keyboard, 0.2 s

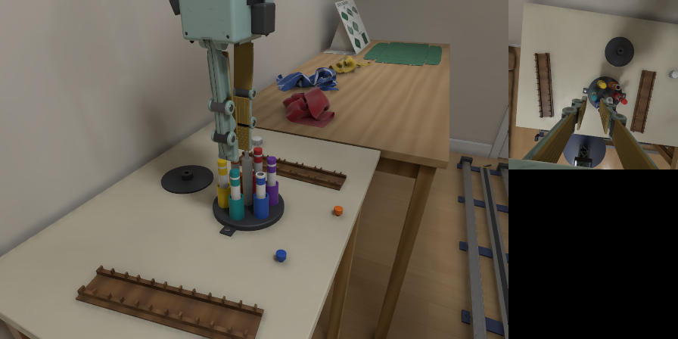R -36 236 499, -1 100 1, 45 0 89, 33. Camera 407, -1 50 86, 100 2 0

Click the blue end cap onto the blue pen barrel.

> d24 f21 s34
